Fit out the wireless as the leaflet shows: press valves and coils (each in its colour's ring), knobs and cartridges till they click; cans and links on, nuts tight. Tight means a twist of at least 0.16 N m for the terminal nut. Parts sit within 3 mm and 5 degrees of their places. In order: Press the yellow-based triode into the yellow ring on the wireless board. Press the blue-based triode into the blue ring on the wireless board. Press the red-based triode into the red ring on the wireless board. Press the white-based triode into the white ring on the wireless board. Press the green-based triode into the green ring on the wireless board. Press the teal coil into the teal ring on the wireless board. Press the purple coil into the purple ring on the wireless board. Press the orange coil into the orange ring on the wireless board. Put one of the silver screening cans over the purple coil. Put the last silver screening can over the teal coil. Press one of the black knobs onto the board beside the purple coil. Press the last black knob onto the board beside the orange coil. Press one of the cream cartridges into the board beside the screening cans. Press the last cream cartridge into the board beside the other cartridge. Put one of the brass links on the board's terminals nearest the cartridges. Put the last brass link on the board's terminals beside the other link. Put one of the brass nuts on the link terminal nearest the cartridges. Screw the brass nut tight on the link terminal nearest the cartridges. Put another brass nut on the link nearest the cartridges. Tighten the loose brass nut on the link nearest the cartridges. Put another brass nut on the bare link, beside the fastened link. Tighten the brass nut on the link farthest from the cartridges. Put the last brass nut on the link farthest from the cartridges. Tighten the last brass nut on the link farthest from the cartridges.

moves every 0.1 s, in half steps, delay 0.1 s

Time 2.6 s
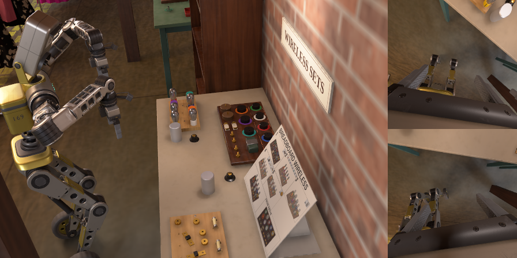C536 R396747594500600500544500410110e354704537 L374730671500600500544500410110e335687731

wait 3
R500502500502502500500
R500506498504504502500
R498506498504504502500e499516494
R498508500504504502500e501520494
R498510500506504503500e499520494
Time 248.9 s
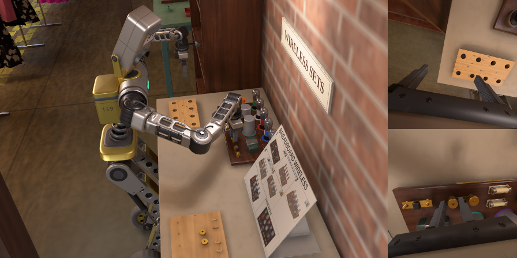C536 R521796634499600508444493582030e484747568 L464764747500600500509500400110e402727779

R500500500502384490500
R500500500502384490500
R500500500502382490500
R500500500502382490500
R500500500502384490500
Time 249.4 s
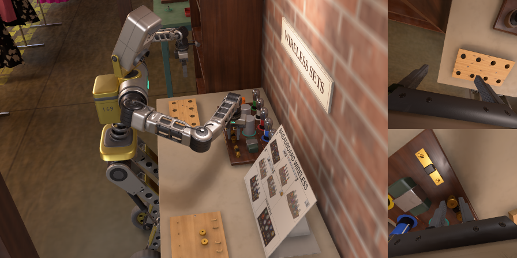C536 R521796634499600509401501485030e485744567 L464764747500600500509500400110e402727779

R500500500502384490500
R500500500500382491500
R500498500500382491500
R500500500502384490500
R499500498502384490500
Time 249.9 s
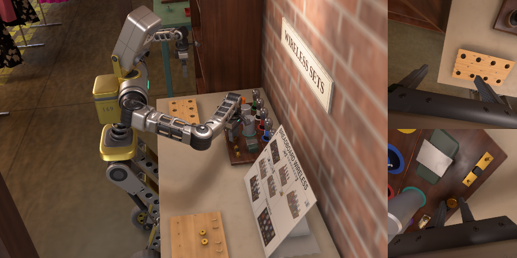C536 R521796634499600509471508405030e485742567 L464764747500600500509500400110e402727779

R500500500502382490500
R501500502502388490500
R500500500501428493500
R500500500499474498489
R500500500
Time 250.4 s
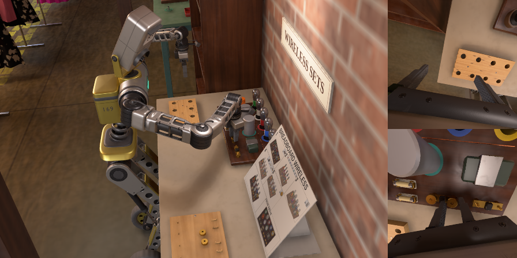C536 R521796634500600509546508411030e485741567 L464764747500600500509500400110e402727779

R500500500500500500500
hold
R500500500500506500495
R500500500500546504500
R500500500499592507500
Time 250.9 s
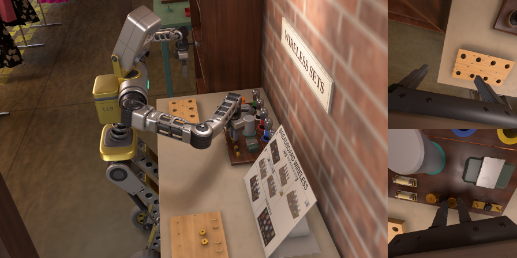C536 R521796634499600509540508409023e485741567 L464764747500600500509500400110e402727779

R500500500498612510500
R501500497498616510500
R501500497498616510500
R501500497498618510500
R501500497498618510500
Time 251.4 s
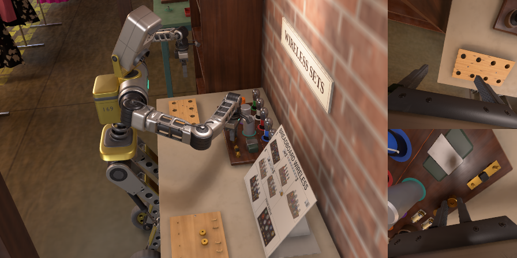C536 R521796635499600509431506428023e485743567 L464764747500600500509500400110e402727779

R500500496498618510500
R500500496498618510500
R498500496499618512500
R498500496498618513500
R498502496498616513500
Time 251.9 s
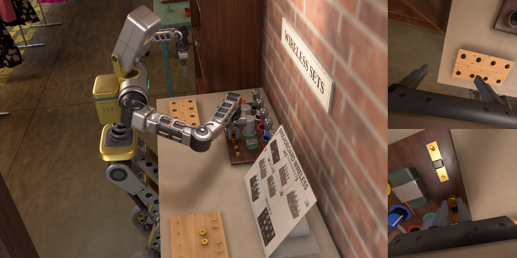C536 R521796635500600509402498521023e484745568 L464764747500600500509500400110e402727779

R498502496498616513500
R496502497499618512500
R496502497499618512500
R496502497498616513500
R496502497498616513500
